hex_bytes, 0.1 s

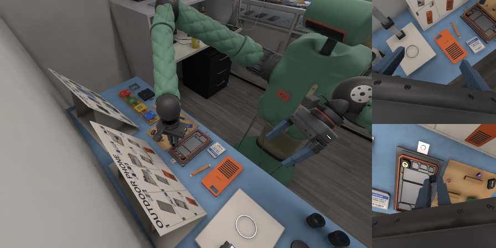R -76 597 419, 0 100 0, -96 0 29, 12. L 251 416 263, -65 73 -19, 6 30 95, 110. Base. Camera 1483, -3 75 66, 100 4 0

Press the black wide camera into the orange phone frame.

8237DF8078017FE70EE8F800800800800800800000800800800
